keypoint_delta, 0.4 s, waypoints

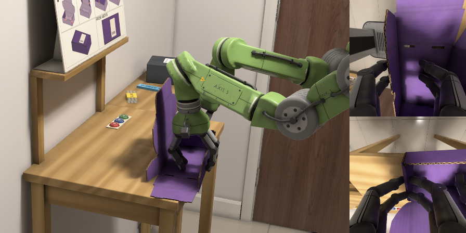R 93 622 1507, -30 94 17, -25 10 -96, 5, tips 18 -12 143, 18 9 142, -18 7 142, -18 -7 140. L 93 655 1359, 17 98 2, -96 17 22, 49, tips 18 30 146, 18 -35 147, -18 -34 147, -18 33 147. Base. Camera 1498, 2 36 93, 100 -6 0

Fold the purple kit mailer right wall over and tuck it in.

R528519472447456547445460558t500503498i500496498m500499500r500507498 L501513496501501505511495502t500508502i500504500m500502500r500500500 B500499499
